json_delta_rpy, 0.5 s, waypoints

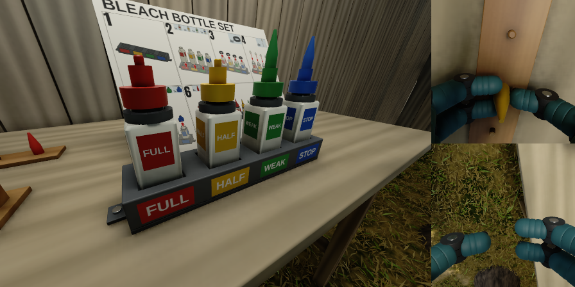R 359 -319 174, 1 1 -100, 94 34 1, 20, tips 0 -19 129, 12 18 131, -12 18 131. L 397 425 14, 0 0 -100, -81 -58 0, 6, tips 0 14 129, 12 -9 131, -12 -10 130. Base. Head 0 25. Camera 188 0 147, 91 0 -42, 0 -100 0

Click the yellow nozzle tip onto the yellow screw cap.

{"right": {"grip": 0.15, "thumb": {"thumb_x": 0.0, "thumb_y": 0.1, "thumb_z": 0.0}, "index": {"index_x": 0.0, "index_y": 0.1, "index_z": -0.1}, "middle": {"middle_x": 0.0, "middle_y": 0.1, "middle_z": -0.1}}, "left": {"position": {"x": -0.2, "y": -10.8, "z": 16.6}, "grip": 0.00, "thumb": {"thumb_x": 0.0, "thumb_y": -5.6, "thumb_z": -3.2}, "index": {"index_x": 0.0, "index_y": 4.5, "index_z": -1.5}, "middle": {"middle_x": 0.0, "middle_y": 3.3, "middle_z": -1.7}}, "base": {"forward": -0.2, "left": -0.3, "turn_left": 0.0}, "head": {"pan": -0.4, "tilt": 0.0}}
